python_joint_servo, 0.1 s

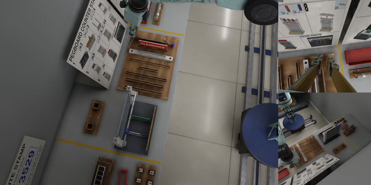R joints 12 81 33 0 59 3, 1141 -242 54, 11 -3 -99, -27 -96 0, 12. Torso joints 262. Camera 958 441 1096, 7 -31 -95, -98 -22 0
arm.servo_j([0.213, 1.416, 0.570, -0.007, 1.037, 0.059])
arm.gripper.move(0.012)
torso.move(0.262)

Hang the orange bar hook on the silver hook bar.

arm.servo_j([0.213, 1.416, 0.571, -0.007, 1.036, 0.059])
arm.gripper.move(0.000)
